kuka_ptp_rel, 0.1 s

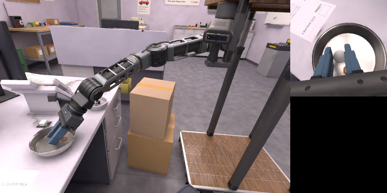R joints -17 81 -99 37 72 -33 -152, 1025 523 48, 55 47 -70, 64 -77 -1, 27. Torso joints 180. Camera 678 890 452, 5 -87 -48, -100 -8 4

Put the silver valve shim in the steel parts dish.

PTP_REL {A1 -0.19, A2 -0.34, A3 0.20, A4 -0.63, A5 0.19, A6 0.26, A7 -0.60}
GRIP(18.8)
